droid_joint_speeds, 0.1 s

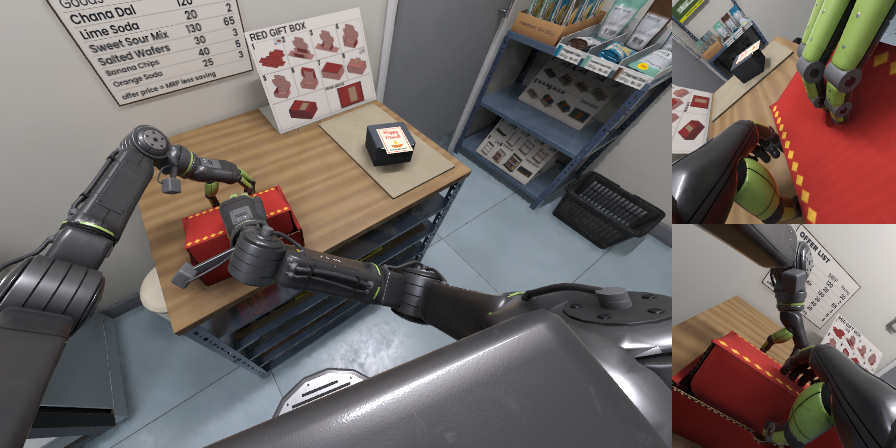R joints 31 4 -58 112 -18 -87 51, 469 55 959, 38 6 -92, 92 11 38, 64, tips 15 8 124, 21 87 125, 4 87 125, -13 85 122, -28 87 109. L joints 64 13 -50 45 82 -75 -61, 599 66 909, -4 -1 -100, -16 99 -1, 59, tips 15 -10 124, 21 -83 125, 4 -84 125, -12 -84 121, -28 -86 109. Torso joints 472. Base. Head -20 54. Camera 92 -24 1431, 55 -20 -81, -34 -94 0

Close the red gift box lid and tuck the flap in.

[0.00, 0.00, 0.00, 0.00, 0.00, 0.00, 0.00, 0.50, 0.000, 0.020, 0.000, 0.000, -0.014, -0.001, 0.000, 0.000, 0.000, 0.000, 0.000, 0.000, 0.000, 0.000, 0.000, 0.00, 0.00, 0.00, 0.00, 0.00, 0.00, 0.00, 0.39, 0.000, 0.000, 0.000, 0.000, 0.000, 0.000, 0.000, 0.000, 0.000, 0.000, 0.000, 0.000, 0.000, 0.000, 0.000, 0.000, 0.000, 0.000, 0.00, 0.00, 0.00]
